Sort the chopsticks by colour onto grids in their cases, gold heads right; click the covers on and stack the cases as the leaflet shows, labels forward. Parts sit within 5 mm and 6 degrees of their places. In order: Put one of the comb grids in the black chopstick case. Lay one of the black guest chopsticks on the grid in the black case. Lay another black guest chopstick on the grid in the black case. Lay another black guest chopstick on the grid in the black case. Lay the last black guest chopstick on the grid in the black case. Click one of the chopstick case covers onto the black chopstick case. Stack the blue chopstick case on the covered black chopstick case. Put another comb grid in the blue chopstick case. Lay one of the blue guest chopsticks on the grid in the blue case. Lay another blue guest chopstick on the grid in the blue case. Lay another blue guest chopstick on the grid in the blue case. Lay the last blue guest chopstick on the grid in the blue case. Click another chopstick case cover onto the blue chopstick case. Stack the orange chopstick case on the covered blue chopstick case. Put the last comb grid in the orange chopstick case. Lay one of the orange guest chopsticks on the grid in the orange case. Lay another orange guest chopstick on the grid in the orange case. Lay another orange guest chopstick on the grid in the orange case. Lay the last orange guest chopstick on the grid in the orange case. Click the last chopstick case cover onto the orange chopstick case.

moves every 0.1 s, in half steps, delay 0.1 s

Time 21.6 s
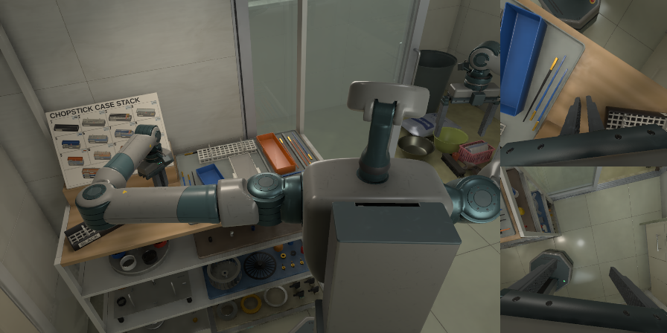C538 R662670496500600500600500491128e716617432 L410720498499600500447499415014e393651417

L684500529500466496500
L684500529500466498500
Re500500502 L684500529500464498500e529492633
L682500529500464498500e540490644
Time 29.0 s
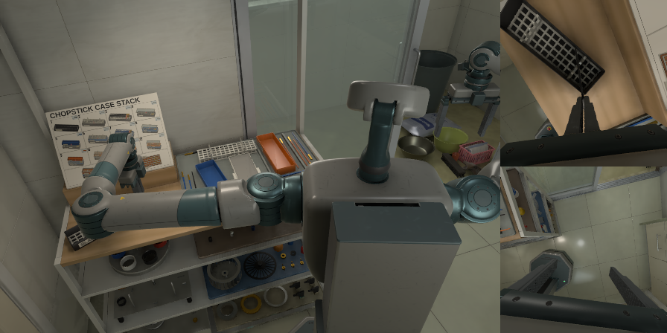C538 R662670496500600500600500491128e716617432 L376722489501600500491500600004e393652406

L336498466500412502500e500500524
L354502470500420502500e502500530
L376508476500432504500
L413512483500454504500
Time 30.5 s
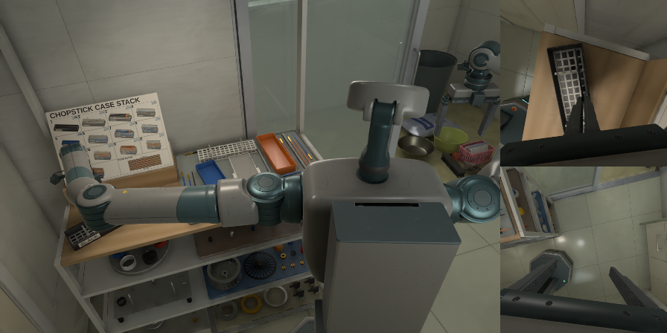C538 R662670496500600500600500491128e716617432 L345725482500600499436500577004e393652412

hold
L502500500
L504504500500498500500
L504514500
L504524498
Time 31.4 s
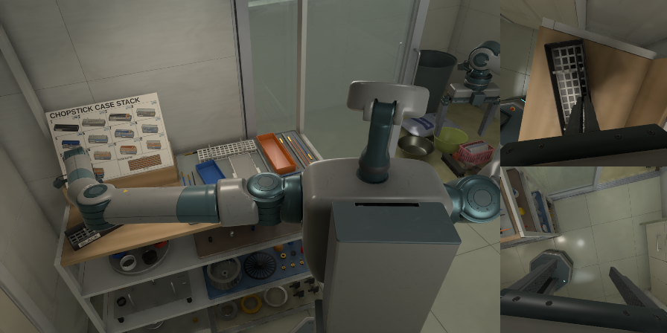C538 R662670496500600500600500491128e716617432 L345731483500600499435501576004e393652413

L502506500502500500504
hold
hold
hold
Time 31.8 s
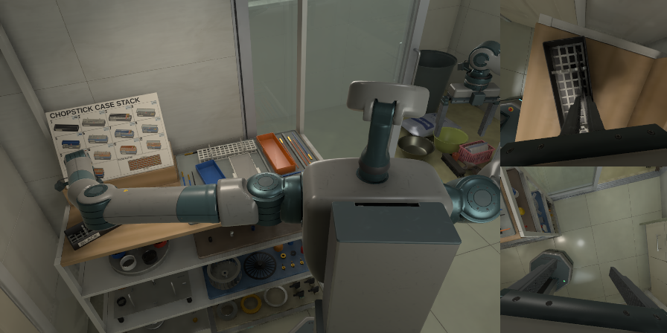C538 R662670496500600500600500491128e716617432 L345733483500600500435500576014e393652413

hold
hold
hold
hold
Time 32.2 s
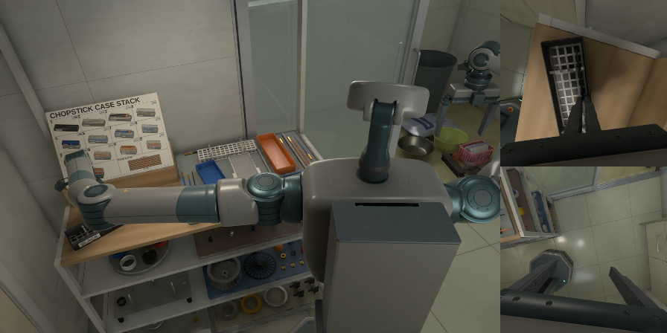C538 R662670496500600500600500491128e716617432 L345733483500600500435500576007e393652413

hold
L500488498
L502474498
L508450499500504500500
L520432502500510500500
L548434508500526500500
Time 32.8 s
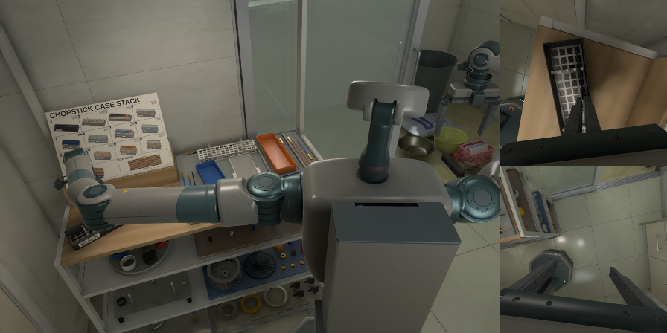C538 R662670496500600500600500491128e716617432 L346726483500600500437500578007e393652412

L581448517500542500500e502502476
L616470526500562500500e502508474
L642484530500576500500
L660494533500586500500
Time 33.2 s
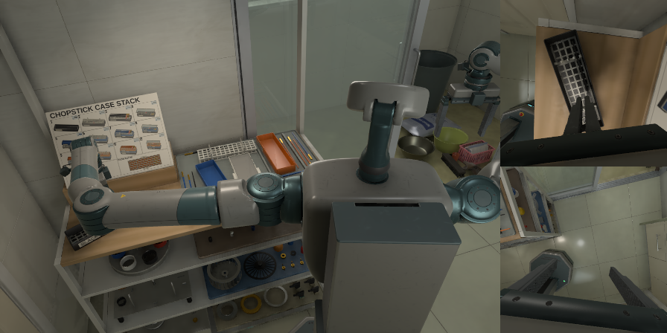C538 R662670496500600500600500491128e716617432 L359720486499600500458499591007e393652407

L668498534498590500500
L672498534498592498500
L672498536498592498500
L672498536500592496500
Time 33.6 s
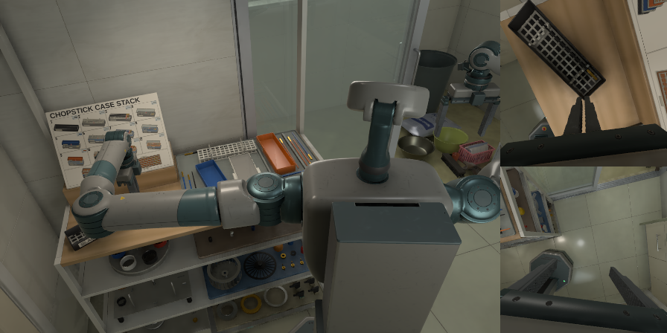C538 R662670496500600500600500491128e716617432 L386720493498600500508500600007e393651408

L674500536500592496506
L672500534500592498500
L674500536500592498500
L672500536498592498500
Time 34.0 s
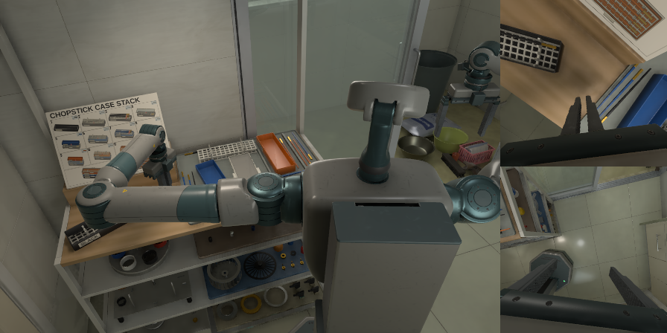C538 R662670496500600500600500491128e716617432 L414720499498600501557500582013e393651418

L672500536498592498500
Re500502502 L672500536498592498500e524496622
L672498536500592498500
L670496536500592498500
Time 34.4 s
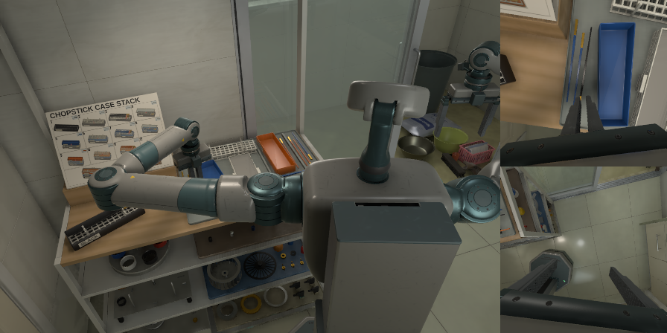C538 R662670496500600500600500491128e716618432 L442720506499600500591501542013e396650438

L670498534500592498500
L670498534500592498500
L670498536500590498500e580490651
L670498536500590498500e592490650
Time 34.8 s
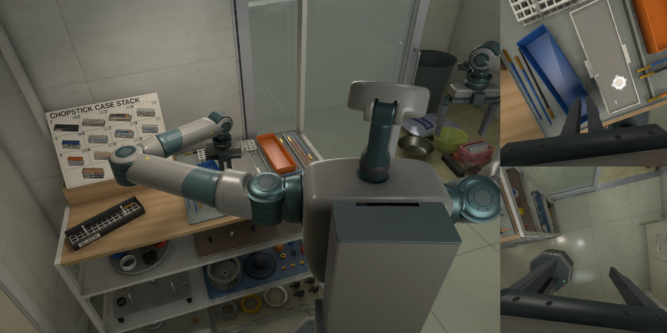C538 R663670496500600500600500491128e716618432 L473720513499600500599501484013e406649462

Re498494500 L668498534500590498500e602490645
L668498534500590498500e611496638
L668498534500590498500e622494630
L668500536500590498500
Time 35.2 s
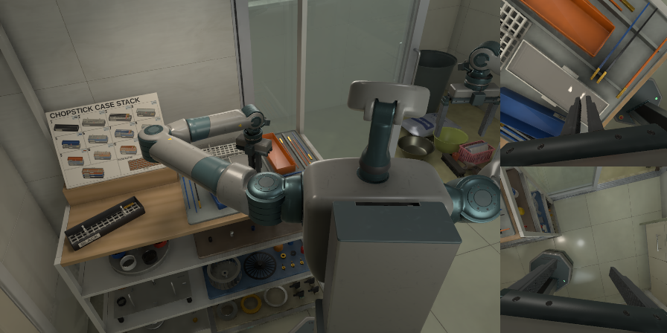C538 R663670496500600500600500491128e716617432 L498720519500600500581500442013e424648486

L664502534500588498500
L648514530500580498500
L624528524500568498500
L585534517500548498500
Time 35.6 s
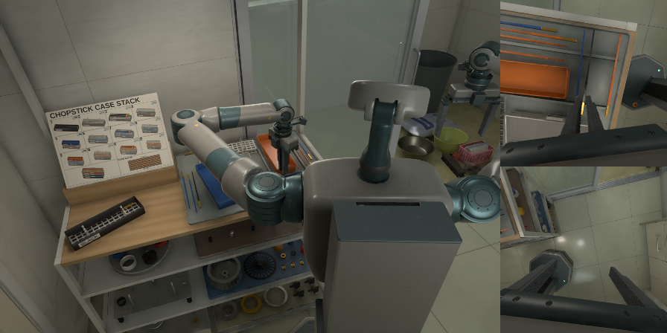C538 R663670496500600500600500491128e716617432 L524721525500600499544500410013e445649503

L549530510502530498500
L522518504
hold
hold
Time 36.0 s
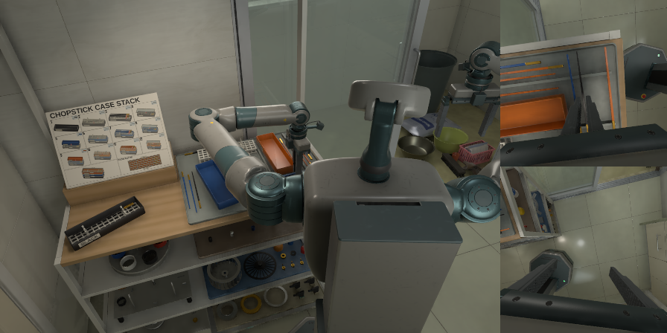C538 R663670496500600500600500491128e716617432 L533726527500600500528500404013e451651506

hold
hold
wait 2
L494498498
hold
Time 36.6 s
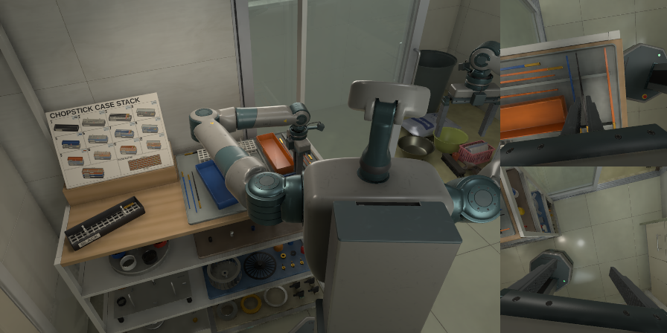C538 R663670496500600500600500491128e716617432 L533726527500600500527500404013e451652506

hold
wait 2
L498504500
L498510500
L498520500
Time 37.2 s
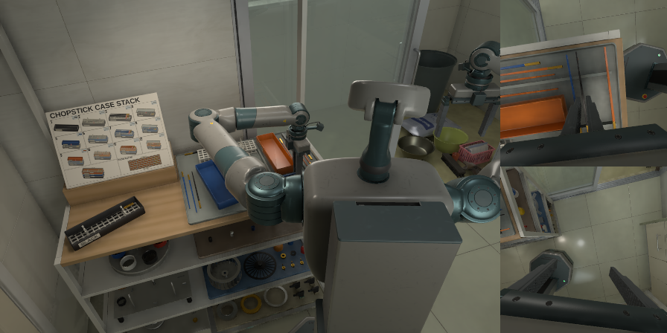C538 R663670496500600500600500491128e716617432 L533727527500600500527500404013e450652506

L498528500
L498526498
L498520498
L498512498
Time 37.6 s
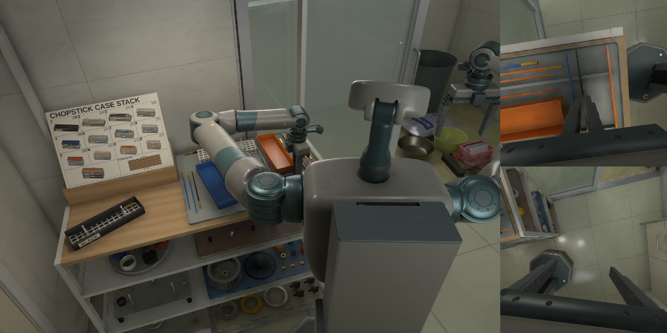C538 R663670496500600500600500491128e716617432 L533731527500600500527500404013e450654506

L498504498500500500500
hold
L498498498500500500487
hold
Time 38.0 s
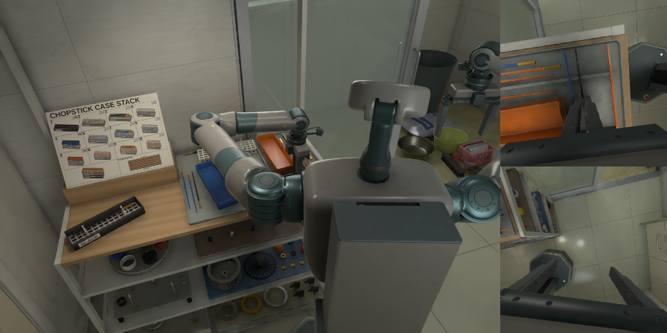C538 R663670496500600500600500491128e716617432 L533732527500600500527500404013e451655506

hold
hold
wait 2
L498488498
L498476498
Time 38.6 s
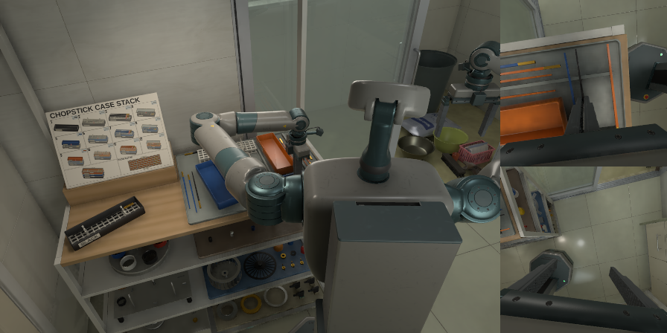C538 R663670496500600500600500491128e716617432 L533732527500600500527500404004e451655506

L492456497500496500500e496470500
L480444494500490500500
L449450484500472500500
L416466473500454500500
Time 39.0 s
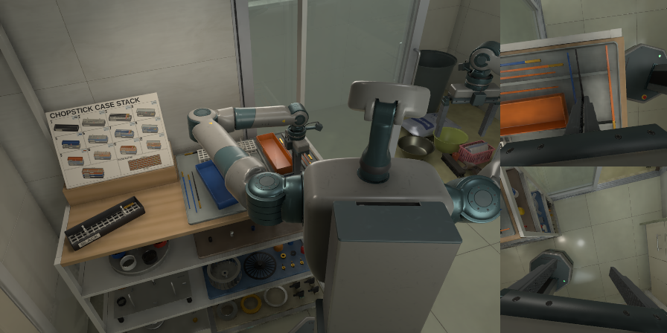C538 R663670496500600500600500491128e716617432 L530724526500600500533500406004e447650504

L379484462498434500500
L351492456498418500500
L336498450498408500500e363500386
L328498448500404500500e366500371
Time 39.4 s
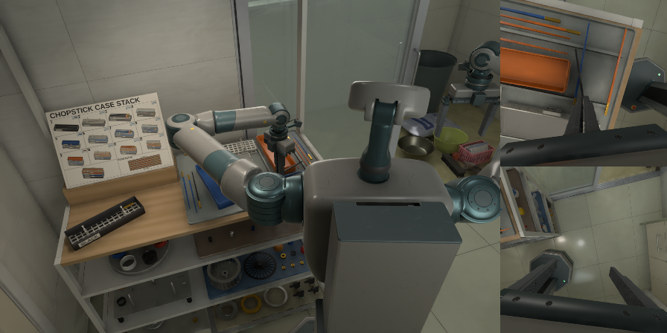C538 R663670496500600500600500491128e716617432 L508722520501600500569499428004e428649490

L326498448500402502500e377500361
L326498446498402502500e388500352
L328500446498402502500
L328500446498402502500
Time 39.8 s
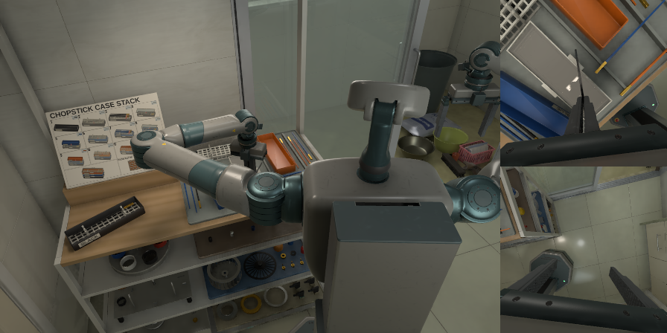C538 R663670496500600500600500491128e716617432 L479722511501600500597499477004e407649465

L326500448500402502500
L326498448500404502500
L326498448500404502500
L328498446500404502500
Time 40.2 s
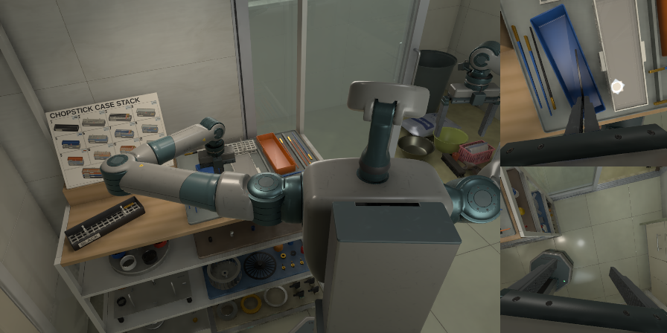C538 R662670496500600500600500491128e716617432 L450722503501600500595499532004e396651437

L328498448500402502500
L328498446500402502500
Re500502504 L326498446500402502500e492506383
L326498446500402502500e498508398
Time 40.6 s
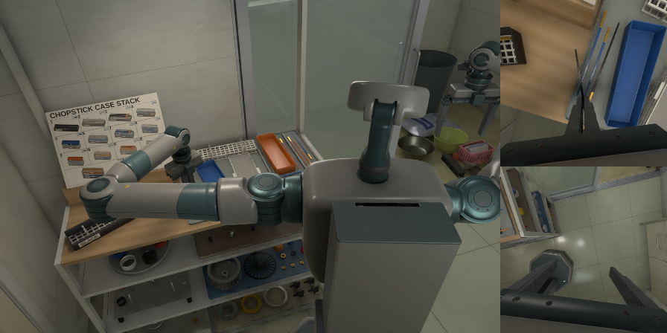C538 R662670496500600500600500491128e716617432 L422722494501600500563499578004e393651413

L326498448500402502500e501508416
L328498448500402502500e504508432
L328498448500402502500
L328498448500404502500
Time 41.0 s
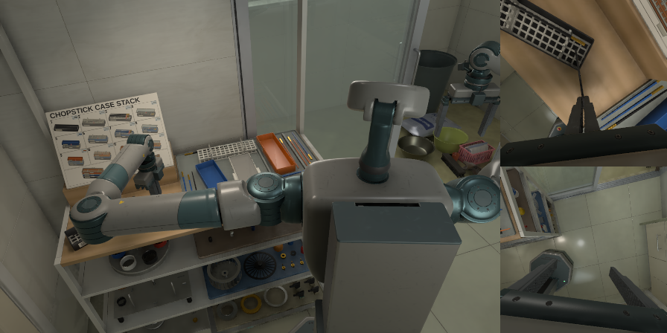C538 R662670496500600500600500491128e716617432 L393722485501600500510500599004e393653400

L328498448500404502500
L332498450500406504500e503502488
L347502455500414504500e500504502
L373510461500428504500
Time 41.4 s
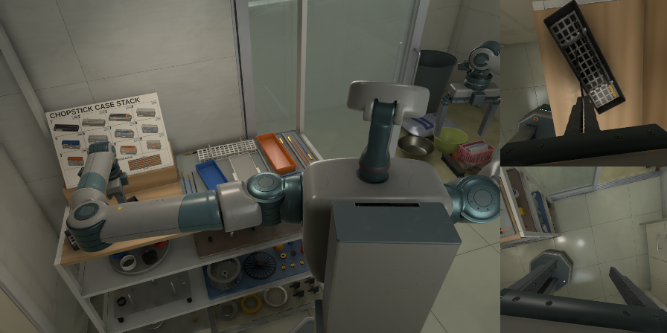C538 R662670496500600500600500491128e716617432 L365722477501600500458500591004e394653396

L410514473500450504500
L447514484500470504500
L474508494500486502500
hold
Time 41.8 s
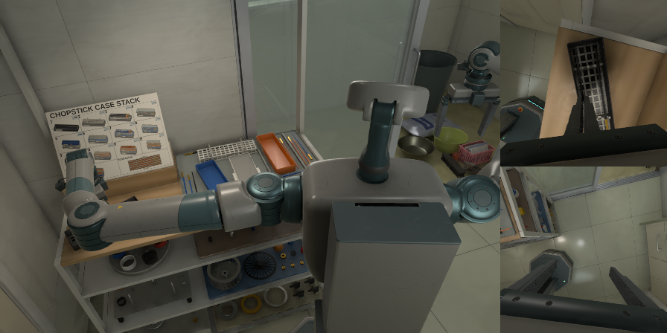C538 R662670496500600500600500491128e716617432 L353725473500600500438500578004e393653398

hold
hold
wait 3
L504496498
L506496498
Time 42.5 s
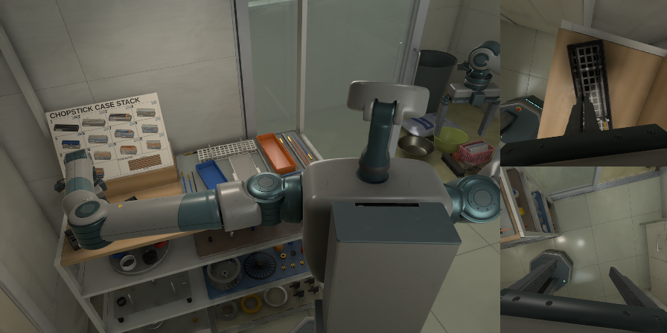C538 R662670496500600500600500491128e716617432 L352725473500600500437500578004e393653398

L506496498
hold
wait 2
L502500498
L502504500500498500500
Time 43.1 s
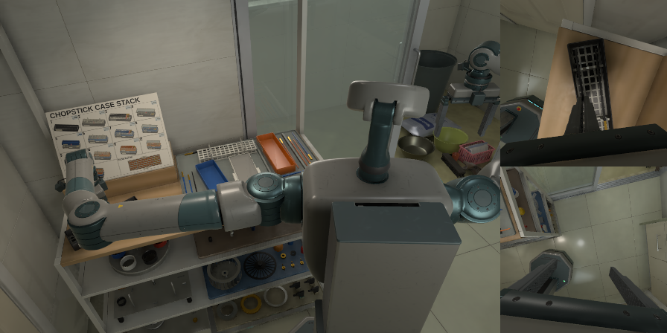C538 R662670496500600500600500491128e716617432 L353725473500600500437500578004e393653398

L502514500
L502524498
L502530498
L502530498
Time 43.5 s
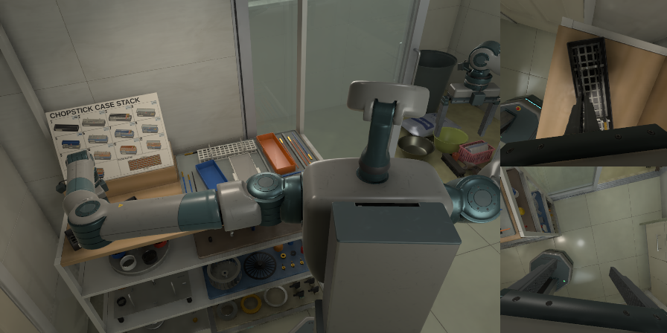C538 R662670496500600500600500491128e716617432 L353728473500600500437500577004e393653399

L500524498
L500514498500500502510
L500506496500500502504
hold
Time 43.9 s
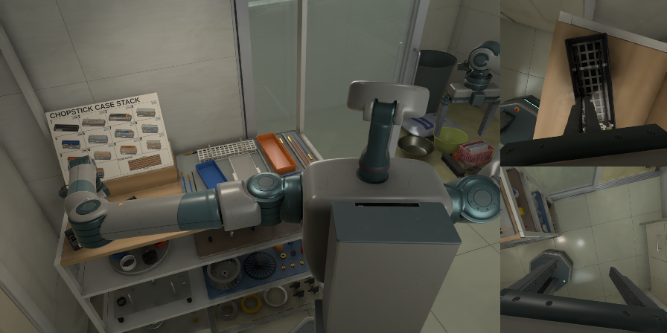C538 R662670496500600500600500491128e716617432 L353732473500600500437500577014e393653399

L502498498
L502498498
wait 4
L502486498
L502474498
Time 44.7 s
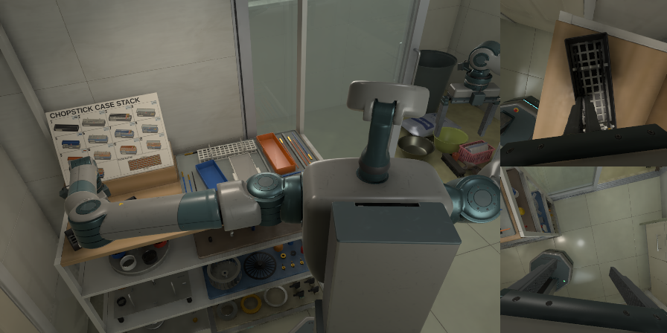C538 R662670496500600500600500491128e716617432 L353733473499600500437500577007e393652399

L502456498e500504498
L506446500500504500500
L519452514500514500500
L540470527500530500500
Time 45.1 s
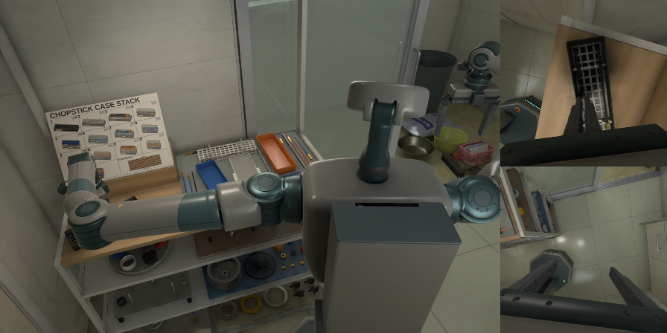C538 R662670496500600500600500491128e716617432 L354725474499600500439500579007e393653398

L572486554500554500500
L602494577500578500506
L626496597500596500500
L640496608500608500500
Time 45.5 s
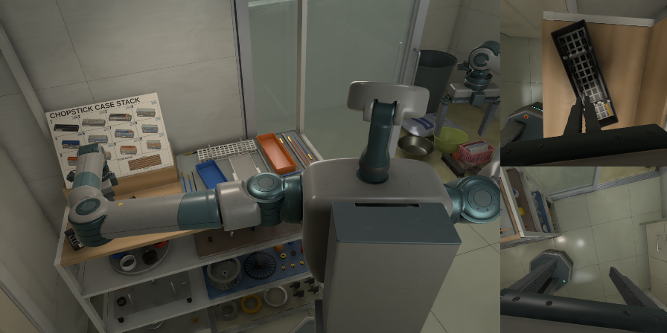C538 R662670496500600500600500491128e716617432 L365724483499600500466500594013e393652404

L645496610500612498500
L649498613500614498500
L649498613500614498500
L649498613500614498500
